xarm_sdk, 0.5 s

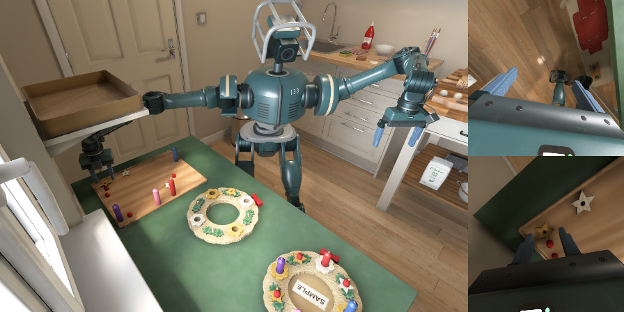R 344 -713 38, -1 -1 -100, -35 94 -1, 49. L 408 349 237, 0 0 -100, 0 -100 0, 110. Base. Camera 1138 -190 705, -82 0 -58, 0 100 -1
right.set_servo_cartesian([343.5, -713.3, 37.8, -179.6, -0.5, -159.5])
right.set_gripper_position(382)
left.set_servo_cartesian([407.8, 349.0, 236.5, -180.0, 0.0, 0.1])
left.set_gripper_position(850)
base.move(0.0, 0.0, 0.0)

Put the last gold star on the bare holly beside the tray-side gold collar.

right.set_servo_cartesian([344.8, -712.9, 20.8, -179.5, -0.5, -159.6])
base.move(-0.2, 0.1, 0.0)
